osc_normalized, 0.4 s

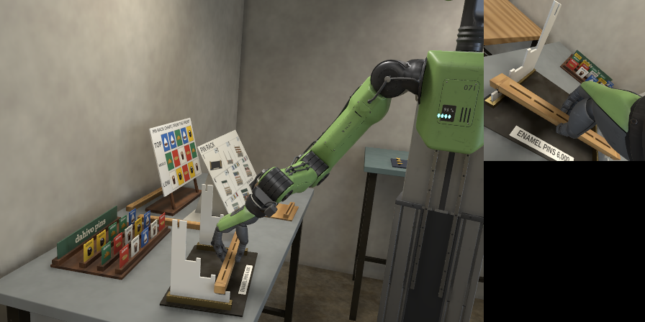R 422 -433 66, -4 2 -100, 34 -94 -3, 19, tips 14 31 125, 21 64 125, 4 66 125, -13 67 121. Base. Camera 1276 56 552, -85 -47 -23, -50 86 7

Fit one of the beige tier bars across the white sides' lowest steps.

[0.000, -0.005, -0.050, 0.013, -0.011, 0.000, 0.90, 0.000, 0.000, 0.000, 0.000, 0.000, 0.000, 0.000, 0.000, 0.000, 0.000, 0.000, 0.000, 0.000, 0.000, 0.000]
